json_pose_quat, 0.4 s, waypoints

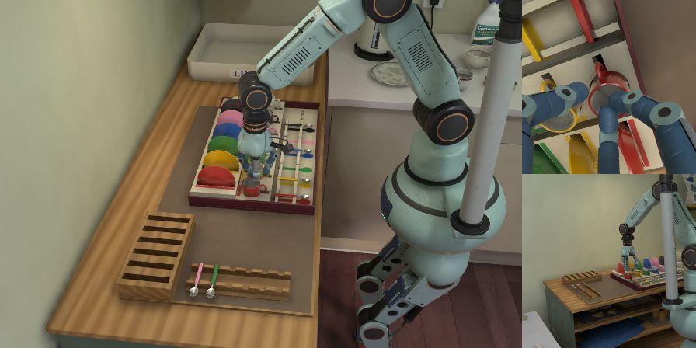R 451 111 104, 0 -1 -100, 76 65 -1, 14, tips 0 -30 146, 8 4 147, -6 3 145. Base. Camera 315 1126 940, 9 -77 -63, -99 -12 0
{"arm": {"position": [0.451, 0.111, 0.104], "rotation": [0.001, 0.420, 0.907, -0.005], "gripper": 0.014, "thumb": [0.000, -0.030, 0.146], "index": [0.008, 0.004, 0.147], "middle": [-0.006, 0.003, 0.145]}, "base": [0.000, 0.000, 0.000]}

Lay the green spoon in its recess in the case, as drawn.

{"arm": {"position": [0.491, 0.274, 0.103], "rotation": [0.001, 0.592, 0.806, 0.001], "gripper": 0.012, "index": [0.007, 0.004, 0.147], "middle": [-0.004, 0.002, 0.144]}}
